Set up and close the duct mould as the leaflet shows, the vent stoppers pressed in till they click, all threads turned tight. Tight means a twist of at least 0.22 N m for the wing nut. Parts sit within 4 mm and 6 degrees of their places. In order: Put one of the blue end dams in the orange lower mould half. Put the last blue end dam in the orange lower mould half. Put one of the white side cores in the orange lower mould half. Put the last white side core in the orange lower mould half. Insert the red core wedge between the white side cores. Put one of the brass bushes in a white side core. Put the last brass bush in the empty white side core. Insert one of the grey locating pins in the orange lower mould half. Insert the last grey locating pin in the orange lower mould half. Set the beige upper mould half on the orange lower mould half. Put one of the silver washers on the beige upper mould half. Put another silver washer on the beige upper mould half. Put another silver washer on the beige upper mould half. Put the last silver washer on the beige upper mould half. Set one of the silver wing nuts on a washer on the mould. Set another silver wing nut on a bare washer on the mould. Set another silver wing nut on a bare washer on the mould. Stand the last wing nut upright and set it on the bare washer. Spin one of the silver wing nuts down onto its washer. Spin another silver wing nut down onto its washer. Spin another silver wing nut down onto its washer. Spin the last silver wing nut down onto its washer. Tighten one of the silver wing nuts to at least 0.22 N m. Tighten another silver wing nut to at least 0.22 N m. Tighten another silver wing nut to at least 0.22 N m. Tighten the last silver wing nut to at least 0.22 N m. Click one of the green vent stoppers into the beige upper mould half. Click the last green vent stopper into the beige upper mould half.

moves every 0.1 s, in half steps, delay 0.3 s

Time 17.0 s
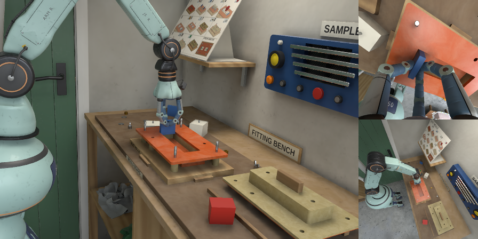C517 R494589537507600501538499407008t500483646i508506644m495506644e431468512

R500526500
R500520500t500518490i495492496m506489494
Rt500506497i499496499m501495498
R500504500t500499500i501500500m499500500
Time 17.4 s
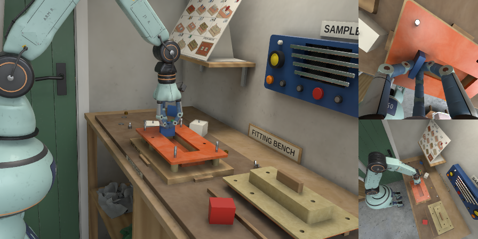C517 R494593537507600501538499407008t500483646i508506644m495506644e434469513

Rt500497500i503501500m497501500
Rt500495500i505502500m496502500
Rt500491500i511504501m485505501
Rt500490501i514505503m482506502
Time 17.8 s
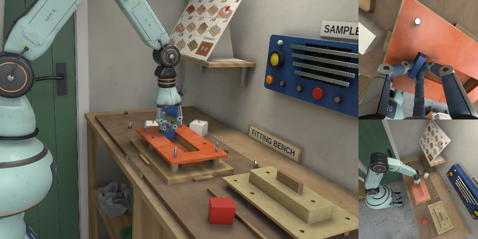C517 R494595537507600501538499407010t500482646i508507644m494508645e434470513

Rt500490502i509504503m488504502
Rt500492502m496501501
hold
Rt500501500i495497498m504497499
